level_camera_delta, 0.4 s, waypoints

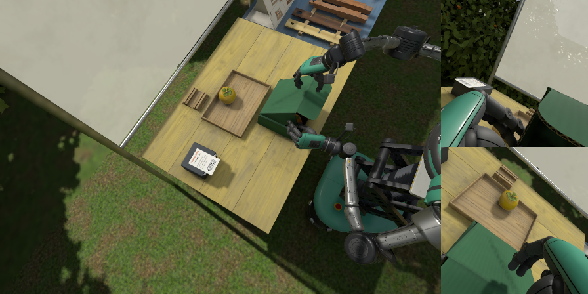R 252 754 490, 19 98 -11, -83 21 51, 50, tips 15 14 124, 24 79 125, 7 79 125, -10 40 66, -21 39 59. L 208 876 396, -47 35 81, 87 32 37, 5, tips 16 -34 125, 25 -58 128, 6 -50 125, -10 -43 56, -22 -42 51. Base. Camera 1809, -9 94 33, 100 10 0

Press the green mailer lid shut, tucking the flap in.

R499501501500500500501t500500500i500500500r500500500l499500500 L501502501499501500495t497486496i496518493m500501500r499500501l500500500 B500500500
